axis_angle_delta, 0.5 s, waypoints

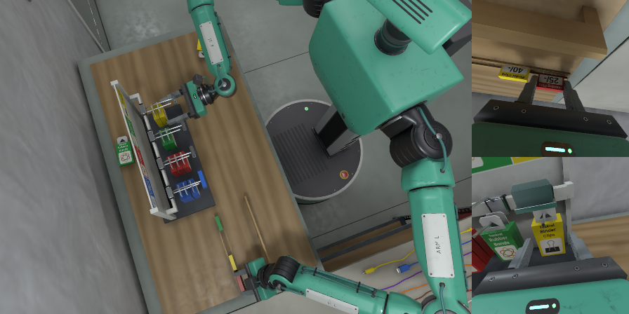R 610 -210 1004, 98 -10 -20, -10 -100 0, 68. L 629 382 919, 59 -5 -81, 10 100 0, 48. Base. Camera 596 251 2051, -11 -21 -97, -90 44 1

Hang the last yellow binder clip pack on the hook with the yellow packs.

right position: -7.1 -4.3 -1.2; rotation: -0.58 0.78 -0.22 24.9
left position: -4.0 -3.9 7.3; rotation: -0.50 -0.86 0.10 0.6; gripper: 4.3
base: 0.0 0.0 0.0
